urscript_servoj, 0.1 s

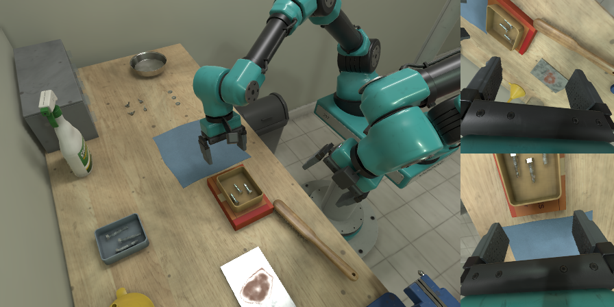R joints -20 50 68 -4 63 -67, 732 -24 124, 1 29 -96, 100 -2 1, 94. L joints -8 22 95 1 51 24, 625 227 218, 22 -38 -90, -27 86 -43, 94. Camera 1002 437 732, -35 -56 -76, -86 51 2
servoj([-0.3572, 0.8652, 1.1924, -0.0624, 1.0916, -1.1680]) # right
rq_move(1) # right
servoj([-0.1459, 0.3762, 1.6496, 0.0229, 0.8927, 0.4152]) # left
rq_move(0) # left

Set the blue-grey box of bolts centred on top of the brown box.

servoj([-0.3025, 0.8203, 1.2142, -0.0618, 1.1134, -1.2242]) # right
servoj([-0.1245, 0.4204, 1.6014, 0.2197, 0.7686, 0.4351]) # left
